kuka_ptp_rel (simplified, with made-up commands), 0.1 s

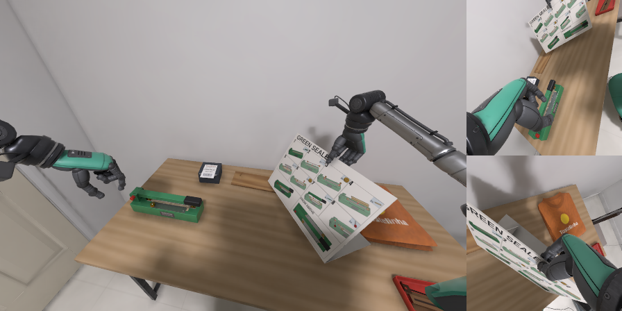R joints 60 64 -41 81 65 -105 87, 490 -450 319, -5 49 -87, 16 -86 -49, 0, tips 16 39 124, 21 52 126, 5 51 124, -12 50 121, -27 48 109. L joints 47 67 -33 105 99 -77 -34, 451 264 336, 0 0 -100, -46 89 0, 18, tips 15 -24 124, 15 -70 125, 6 -43 74, -10 -40 66, -21 -39 60. Torso joints 379. Base. Head -10 33. Camera 97 -16 656, 81 -15 -56, -17 -98 0

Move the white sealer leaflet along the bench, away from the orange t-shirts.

R: PTP_REL {A1 -0.25, A2 -0.23, A3 -0.07, A4 0.86, A5 0.34, A6 0.73, A7 -2.90}
L: GRIP(17.3)
